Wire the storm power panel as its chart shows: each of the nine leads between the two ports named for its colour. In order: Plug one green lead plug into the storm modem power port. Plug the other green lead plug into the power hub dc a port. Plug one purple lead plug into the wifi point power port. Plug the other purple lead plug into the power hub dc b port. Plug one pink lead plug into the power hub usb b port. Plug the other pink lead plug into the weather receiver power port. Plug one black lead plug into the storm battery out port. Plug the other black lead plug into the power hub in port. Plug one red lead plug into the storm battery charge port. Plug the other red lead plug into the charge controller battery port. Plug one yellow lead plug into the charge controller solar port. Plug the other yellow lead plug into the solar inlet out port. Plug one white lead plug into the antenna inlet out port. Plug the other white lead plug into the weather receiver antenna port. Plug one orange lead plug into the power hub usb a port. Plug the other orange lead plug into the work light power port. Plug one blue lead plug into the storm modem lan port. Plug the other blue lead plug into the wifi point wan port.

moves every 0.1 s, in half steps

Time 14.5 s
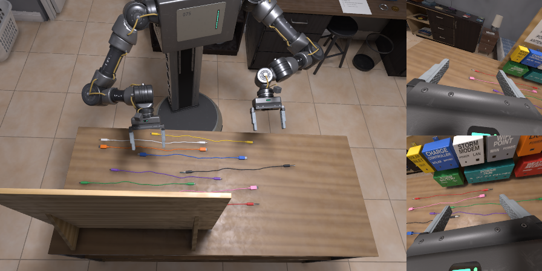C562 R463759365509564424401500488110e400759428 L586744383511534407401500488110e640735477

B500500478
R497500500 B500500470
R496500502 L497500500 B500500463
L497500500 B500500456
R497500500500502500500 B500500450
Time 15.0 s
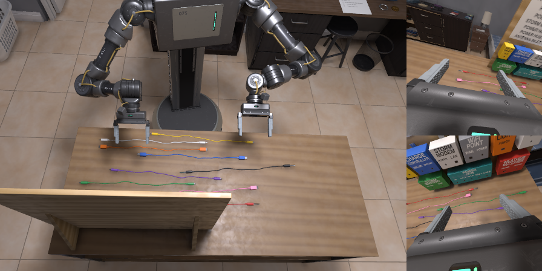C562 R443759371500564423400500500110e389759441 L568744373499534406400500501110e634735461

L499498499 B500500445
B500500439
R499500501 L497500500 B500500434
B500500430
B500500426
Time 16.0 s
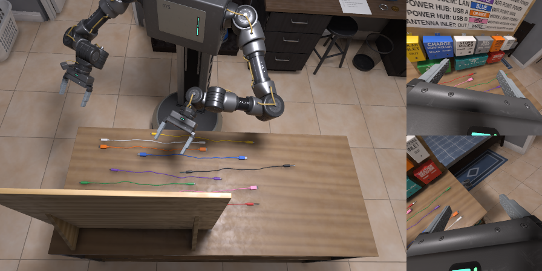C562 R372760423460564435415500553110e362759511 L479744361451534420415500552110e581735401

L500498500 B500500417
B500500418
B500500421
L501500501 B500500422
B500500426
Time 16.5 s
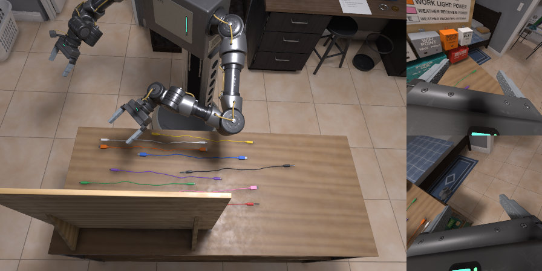C562 R347760468442564450435500576110e364759554 L430744375429534439435500576110e539735383

B500500430
B500500435
B500500440
B500500445
B500500450
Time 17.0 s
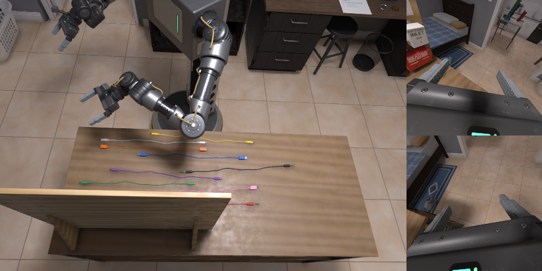C562 R338760507431564466456500590110e376759587 L396744397416534458455500589110e504735378

L501500499 B500500457
R501498499 L503500497 B500500464
B500500472
R500500497 B500500479
R500500497 B500500486
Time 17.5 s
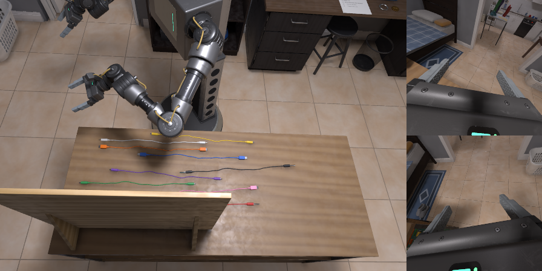C562 R337759527428564474467500594110e385759602 L381744411411534469467500594110e485735379

R500500497 L503500497 B500500493
B505500498
B517500500
R497500497501498499500 B531500501
R491506495 L490506496 B543500501
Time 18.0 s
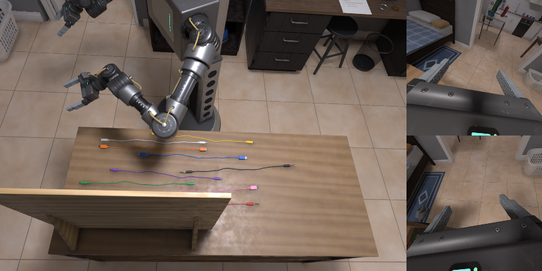C562 R334759528427564476469500595110e380759600 L377743411411534470469500595110e478735375

B553500500
L494504497 B557500500
B557500500
B552500500
B543500500
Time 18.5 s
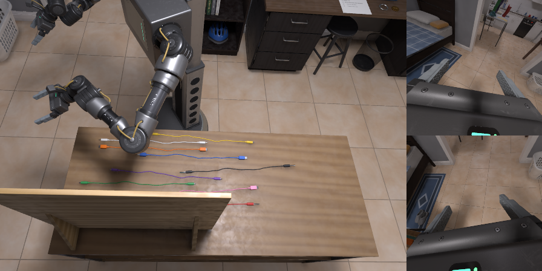C562 R305760511428565476468500595110e354759585 L347744394411534470469500595110e452735360

B532500500
B518500500
B505500502
B500500509
B499500518
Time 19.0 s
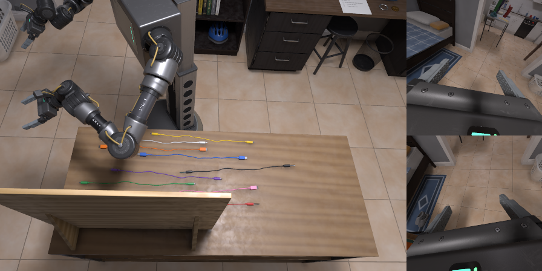C562 R298760505428565475467500594110e346759579 L341744389411534469467500595110e446735355

B499500527
R497502494 L498504493 B500500536
B500500545
R503498497 B500500553
B500500558
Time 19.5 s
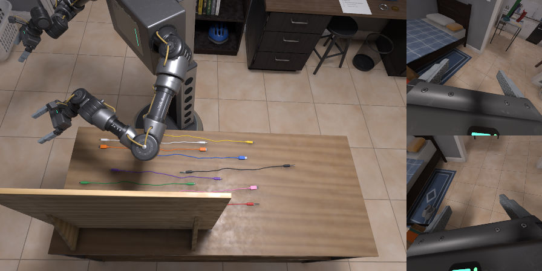C562 R299760480432565464453500589110e336759561 L360744372417534457454500589110e468735355

L503498500 B500500565
B500500571
B500500575
R501498499 L503500500 B500500578
B500500578
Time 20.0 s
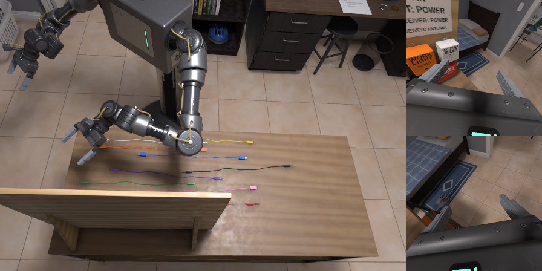C562 R311760437445565448431500573110e324759524 L399744349432534436432500573110e508735362

B500500579
B500500581
B500500580
B500500575
B500500572
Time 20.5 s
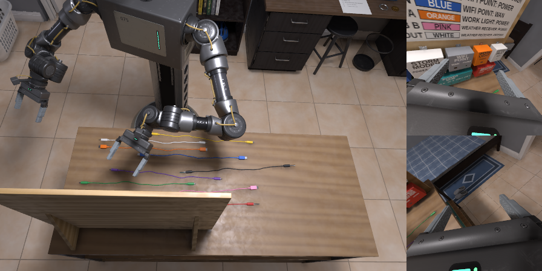C562 R337759395463565433413500549110e324759482 L447744337454534418413500549110e547735381

B500500568
R499500501 B500500562
B500500556
L497500500 B500500547
R499500501 B500500540
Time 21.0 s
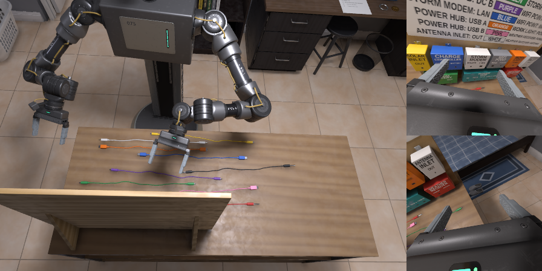C562 R364759369479565427404500528110e332759451 L485744338473534410404500528110e572735404

B500500531
R497500503 B500500523
B500500513
R496500502 L497498500
hold
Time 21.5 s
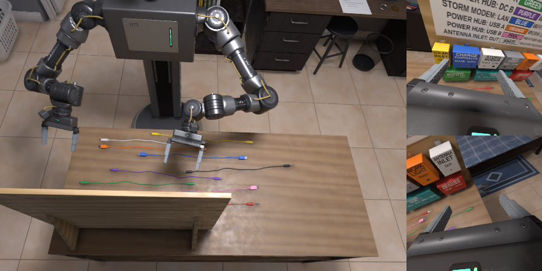C562 R374759362484565425402500520110e336759442 L497744340480534408402500521110e579735412

L497500500
hold
hold
hold
R500494500e500494500 L500494500e500494500
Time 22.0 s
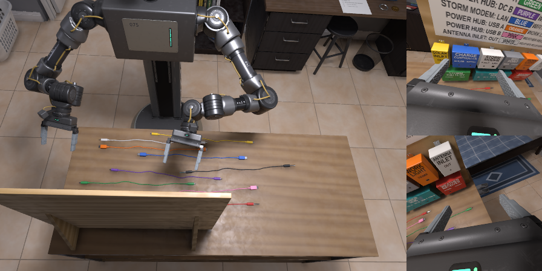C562 R374759362484565425402500521110e336759442 L496744340480534408402500521110e579735412

R500480500e500480500 L500480500e500480500
R500462500e500464500 L500462500e499466499
R499450501e499454499 L500450503e496458496
R500446503e498452496 L500446503e491456495
R500454500e499456499 L500452500e496458496
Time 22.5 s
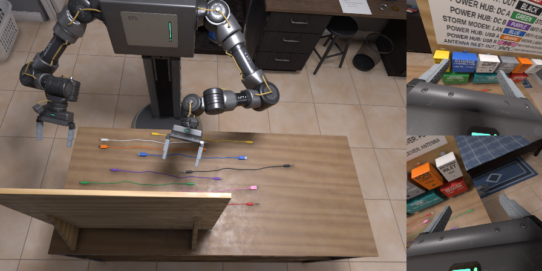C562 R374749363484564425402500521110e335749441 L496734340480534408402500521110e578726411

R500458500e500458500 L499458499e499460499
R500460500e501458501 L500462500e501458501
R500470500e503464506 L500470500e509458505
hold
hold
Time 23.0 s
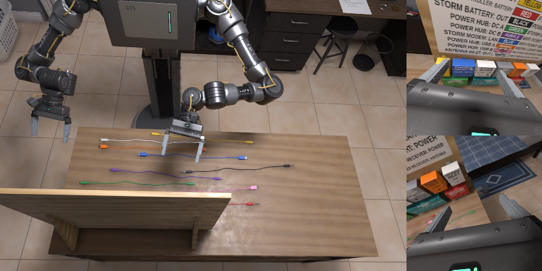C562 R374741363484564425402500521110e336740442 L496725340480534408402500521110e578716412

hold
hold
hold
R504508498500506500500 L503512500503492500500
R507522495501512499500 L507530498507484501500
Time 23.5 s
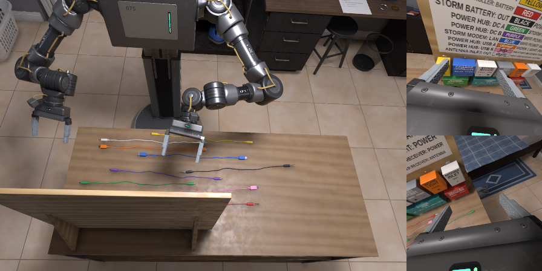C562 R374741362484565425402500521110e335740442 L496726340481534408402500520110e577717412

R509542490504520498500 L508556494513472501500
R513558482506526497500 L511578491516462501500
R516566479506532497500 L511590494519456503500
R518566481505532494487 L514588497520454505487
R518566481505532494500 L514590502520452505500
